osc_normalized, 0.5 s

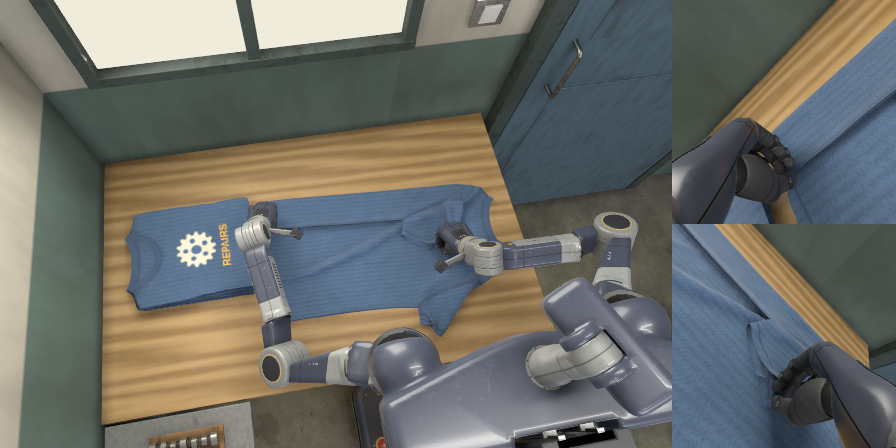R 413 -37 32, 1 0 -100, 99 17 1, 4, tips 15 37 125, 21 56 126, 4 56 125, -13 57 122, -28 59 109. L 556 428 29, 1 0 -100, -98 20 0, 4, tips 15 -37 124, 21 -56 126, 4 -56 126, -13 -57 121, -28 -59 109. Base. Camera 3 360 1314, 38 -8 -92, -17 -99 2

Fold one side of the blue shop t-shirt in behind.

[-0.004, 0.001, -0.029, 0.000, 0.000, 0.000, 0.93, 0.000, 0.000, 0.000, 0.000, 0.000, 0.000, 0.000, 0.000, 0.000, 0.000, 0.000, 0.000, 0.000, 0.000, 0.000, -0.004, 0.001, -0.028, 0.000, 0.000, 0.000, 0.91, 0.000, 0.000, 0.000, 0.000, 0.000, 0.000, 0.000, 0.000, 0.000, 0.000, 0.000, 0.000, 0.000, 0.000, 0.000, 0.000, 0.000, 0.000]
